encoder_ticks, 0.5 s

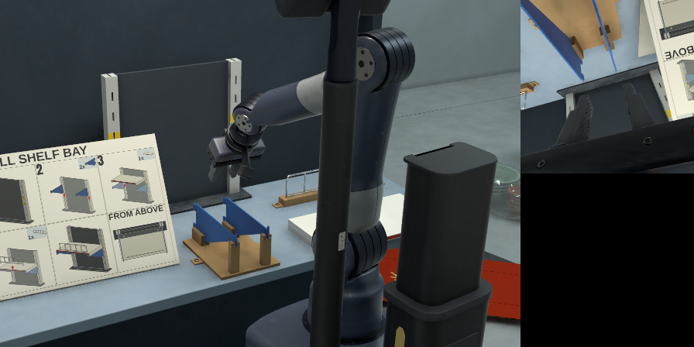R joints -10 -1 116 -19 30 29, 446 32 212, 60 -6 -80, 10 99 0, 39. Torso joints 402. Camera -985 972 923, 75 -54 -38, -58 -81 2
1932,2039,3367,1833,2394,2383,39,402

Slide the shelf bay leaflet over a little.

1932,2035,3362,1838,2404,2378,39,350
